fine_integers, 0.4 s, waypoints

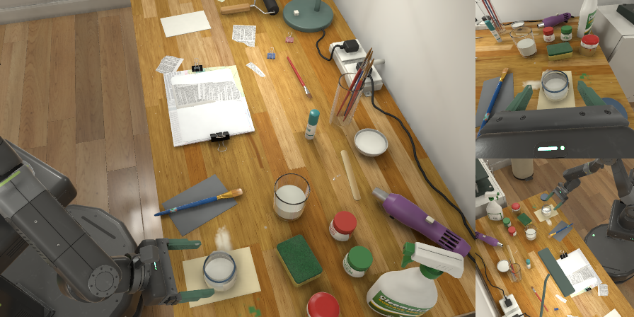R 126 -568 80, 64 -55 -53, -65 -76 0, 92. Camera -77 -783 871, 48 30 -82, 53 -85 0
12605,-56769,8023,23342,-8664,12918,9221

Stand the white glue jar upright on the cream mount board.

10633,-55095,11587,23359,-8662,12919,9221
